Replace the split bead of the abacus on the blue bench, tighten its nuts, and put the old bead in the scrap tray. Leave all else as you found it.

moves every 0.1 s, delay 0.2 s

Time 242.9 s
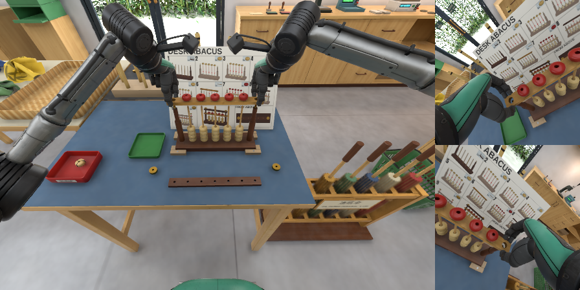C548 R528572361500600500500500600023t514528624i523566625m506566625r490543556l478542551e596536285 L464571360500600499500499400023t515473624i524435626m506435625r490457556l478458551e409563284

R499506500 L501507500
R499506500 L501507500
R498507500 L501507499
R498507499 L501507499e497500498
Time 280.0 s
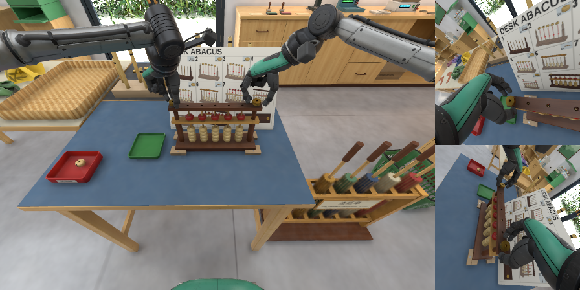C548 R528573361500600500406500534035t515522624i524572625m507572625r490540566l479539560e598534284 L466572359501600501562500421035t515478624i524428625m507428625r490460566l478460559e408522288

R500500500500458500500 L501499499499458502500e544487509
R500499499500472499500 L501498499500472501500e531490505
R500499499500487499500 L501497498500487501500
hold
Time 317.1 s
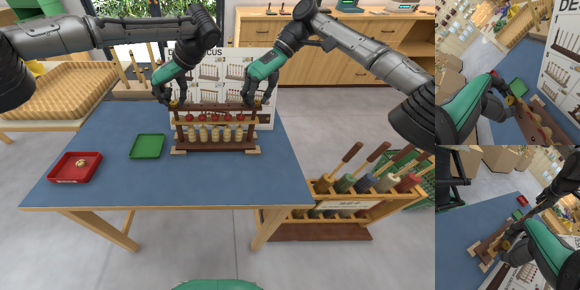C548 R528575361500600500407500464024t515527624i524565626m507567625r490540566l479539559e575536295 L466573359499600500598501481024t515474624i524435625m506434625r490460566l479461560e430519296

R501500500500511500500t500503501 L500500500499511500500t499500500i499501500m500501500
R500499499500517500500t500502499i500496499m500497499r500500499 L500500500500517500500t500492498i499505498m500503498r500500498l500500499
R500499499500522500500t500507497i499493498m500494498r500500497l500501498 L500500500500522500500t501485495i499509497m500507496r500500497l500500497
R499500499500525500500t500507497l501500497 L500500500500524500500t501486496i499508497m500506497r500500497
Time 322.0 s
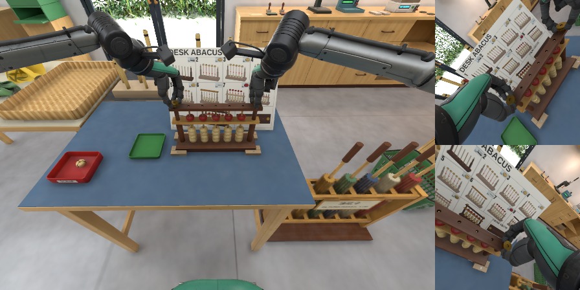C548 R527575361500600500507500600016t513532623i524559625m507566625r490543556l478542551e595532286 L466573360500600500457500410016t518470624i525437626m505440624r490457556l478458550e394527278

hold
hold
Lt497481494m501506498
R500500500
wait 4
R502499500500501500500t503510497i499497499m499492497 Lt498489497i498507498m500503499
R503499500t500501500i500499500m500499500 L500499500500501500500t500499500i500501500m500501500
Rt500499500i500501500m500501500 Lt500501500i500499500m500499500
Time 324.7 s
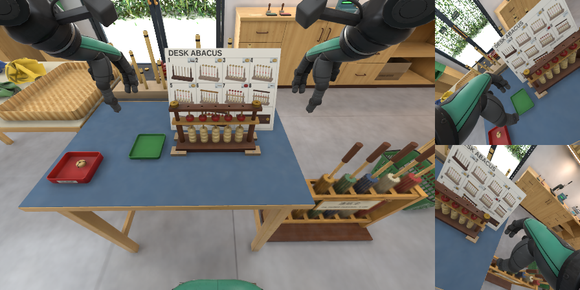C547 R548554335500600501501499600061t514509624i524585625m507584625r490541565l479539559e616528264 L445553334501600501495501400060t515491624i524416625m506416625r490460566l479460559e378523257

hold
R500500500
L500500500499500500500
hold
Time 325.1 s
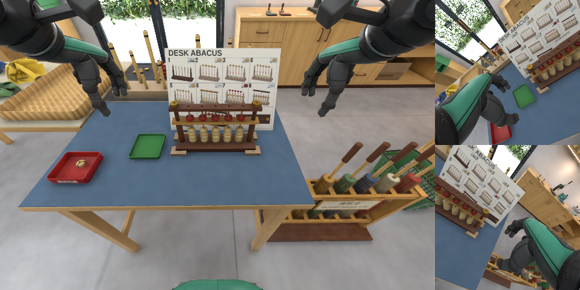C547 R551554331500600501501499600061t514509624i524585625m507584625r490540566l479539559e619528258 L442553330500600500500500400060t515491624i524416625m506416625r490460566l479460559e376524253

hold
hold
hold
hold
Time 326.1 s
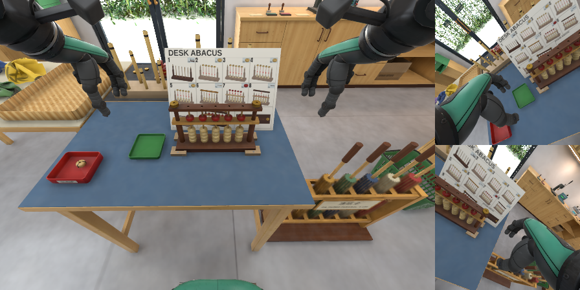C548 R551554331500600500501500600061t514509624i524585625m507584625r490540566l479539559e619528258 L442553330500600500500500400060t515491624i524416625m506416625r490460566l479460559e376524253

done
